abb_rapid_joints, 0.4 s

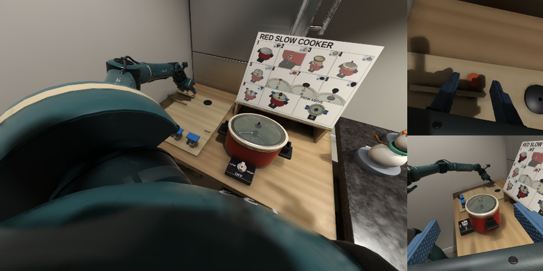R joints 59 26 -12 69 -64 103 -57, 520 -168 342, -17 97 -18, 99 17 0, 110. L joints 70 73 -91 46 -69 38 -18, 511 703 52, 55 16 -82, 28 -96 0, 46. Torso joints 458. Base. Head 50 49. Camera 78 60 503, 42 51 -75, 77 -64 0
T_ROB_R: MoveAbsJ [58.5,26.5,-12.0,68.7,-64.1,103.2,-56.9], vmax, fine, tool0;
T_ROB_R: g_MoveTo 110.0;
T_ROB_L: MoveAbsJ [70.0,72.7,-90.9,46.4,-69.5,37.8,-17.8], vmax, fine, tool0;
T_ROB_L: g_MoveTo 46.1;
Set_torso [457.6];
Set_base [0.0,0.0,0.0];
Set_head [50.2,48.6];

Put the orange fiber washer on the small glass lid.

T_ROB_R: MoveAbsJ [58.6,26.5,-12.0,68.7,-64.1,103.2,-57.0], vmax, fine, tool0;
T_ROB_L: MoveAbsJ [65.7,64.4,-88.0,33.3,-63.5,37.9,-26.1], vmax, fine, tool0;
Set_base [0.0,-0.1,0.0];
